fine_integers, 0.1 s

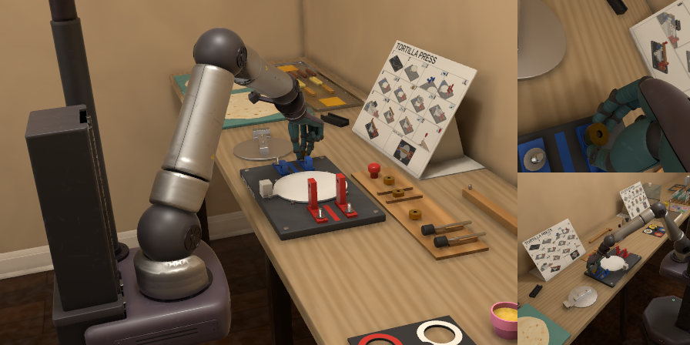R 475 484 53, 0 0 -100, 72 70 -1, 22, tips 15 28 124, 24 66 125, 6 64 126, -9 40 66, -21 39 60. Base. Camera -16 -1067 682, 21 90 -39, 96 -26 -7
47531,48444,5254,-12188,-28946,84,2184,1520,2815,12441,2403,6594,12549,608,6404,12571,-948,4018,6584,-2098,3910,5987,0,0,0

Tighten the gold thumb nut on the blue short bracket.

47455,48388,5142,-17137,-26305,101,437,1720,4915,11741,2203,5594,12249,608,5304,12071,-1048,4018,6284,-2098,3910,5787,-14,9,-1
